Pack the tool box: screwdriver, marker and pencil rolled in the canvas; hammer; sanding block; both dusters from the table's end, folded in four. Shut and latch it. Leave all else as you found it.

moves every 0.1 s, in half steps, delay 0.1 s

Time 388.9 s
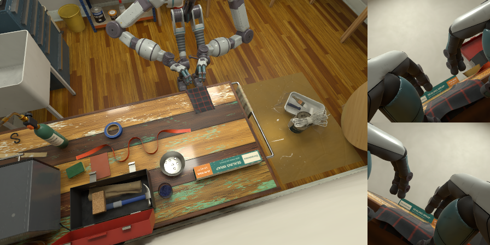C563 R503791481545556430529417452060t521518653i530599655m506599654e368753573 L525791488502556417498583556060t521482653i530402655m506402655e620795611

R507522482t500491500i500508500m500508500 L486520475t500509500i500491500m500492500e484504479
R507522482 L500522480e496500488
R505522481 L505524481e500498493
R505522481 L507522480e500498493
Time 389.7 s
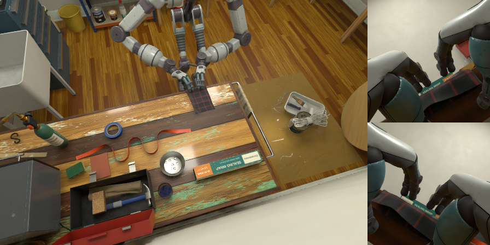C563 R505798472545556430529417452080t521508653i530608655m506608654e374760571 L524798478502556417497583556080t521492653i530392655m505392655e618795605

R509500473 L508500474e502496483
R507498477t500502500i500499500m500498500 L507500477t500498500m500501500
R501492492i500498500 L504494492t500497500
R496488508t500504500i500499500 L499488508t501492500i500503500m500502499
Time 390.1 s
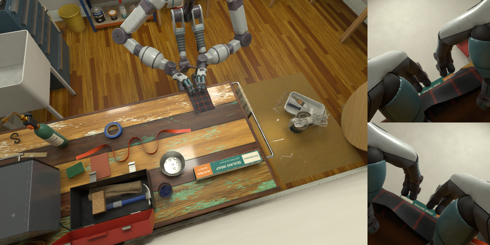C563 R507798466545556430529417452078t521509653i530608655m506607654e376762569 L526798472502556417498583556079t521491653i530392655m505393655e618794602

R495488514t500506500i500496500m500496500 L498486514t500497500i500502500m500503500
R496492511i500496500m500495500 L497492512t500497500i500504500m500505500
R496494511t500501500i500496500 L497494510i500504500
R496494511t500504500m500499500 L497494510t500497500i500505500m500504500
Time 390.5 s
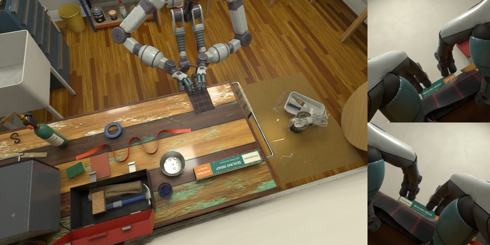C563 R506795469545556430529417452069t521514653i530603655m506603654e374760570 L525796475501556417498583556070t522486653i530395655m506397655e618794603

R496492508t500508500i500496500m500498500 L499490508t500496500i500507500m500505500
R498490507t500501500i500499500m500499500 L499490508t500496500i500505500m500505500
R498488507t500501500i500496500m500495500 L499488506t500496500i500505500m500505500
R496488505t500503500i500494500m500494500 L499488506t500495500i500506500m500505500
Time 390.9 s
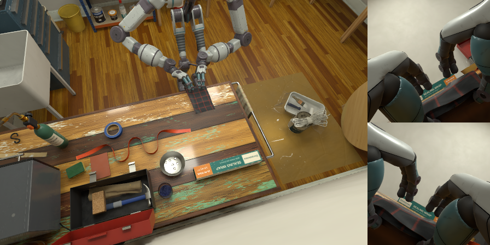C563 R505793471545556430529417452063t521518653i530600655m506601654e372758570 L525794477501556417498583556059t522482653i530402655m506403655e618794604

R497488502t500508500i500491500m500491500 L499488506t500493500i500506500m500505500
R498490501t500509500i500495500m500495500 L500490503t500496500i500506500m500505500e504496495
R500492500t500503500i500494500m500495500 L500492500t500497500i500505500m500505500e505496494
R498492501t500503500i500494500m500495500 L500492500t500496500i500505500m500505500
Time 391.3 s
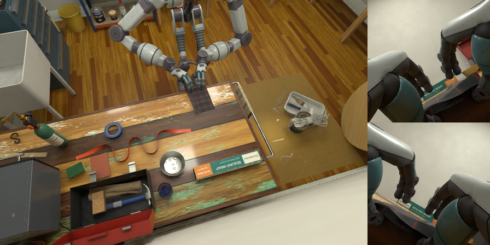C563 R505791472545556430529417452047t521525653i530592655m506592654e371757570 L525791478501556417498583556046t522476653i530410655m506409655e619794604

R497492502t500502500i500494500m500495500 L501492504t500492500i500506500m500505500
R498492504t500503500i500494500m500495500 L501492504t500496500m500505500
Rt500503500m500495500 L500496503t499496500
Rt500504500 Lt500498499i500504499
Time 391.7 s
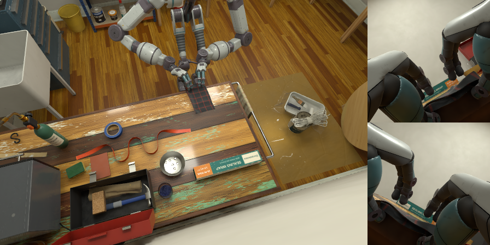C563 R504789472545556430529417452037t521527653i530584655m506586654e370756570 L525789478501556417498583556034t522470653i530416655m506416655e619794604

Rt500504500 Lt500489498i500509498m500503499
Rt500501500i500498500 Lt500498500i500499500m500501500
Rt500507498i500493498m500497499 Lt500497500i500501500m500502500
Rt500501500i500501500m499500500 Lt500504501i500495501m500499500
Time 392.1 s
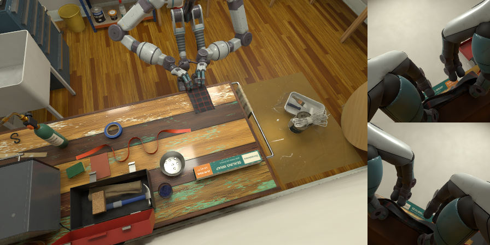C563 R504790472545556430529417452031t522531653i530582655m506583654e370756570 L525789478501556417498583556025t522465652i530420654m506418654e619794604

Rt500501500m500501500
Rt500499501i500504501
hold
hold
hold
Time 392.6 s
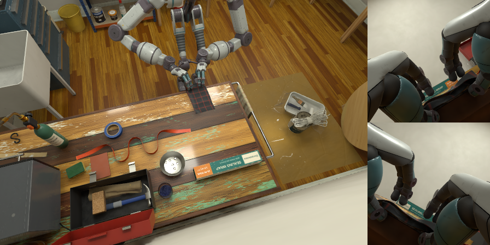C563 R504790472545556430529417452030t522533653i530583655m506583654e370756570 L525789478501556417498583556030t522467653i530417655m506417654e619794604

R500500503t500502500i500498500m500499500 L500500503t500498500i500502500m500501500
R498500504t500505500i500495500m500496500 L499500506t500495500i500505500m500504500
R496500505m500496500e496492498 L499500506i500503499m500501500
R496500505i500497499m500499500e496492498 L499500506t501489497i500507498m500503499
R498502507t501511497i500492498m500497499e496496501 L499502508t500499500i500503500m500502500
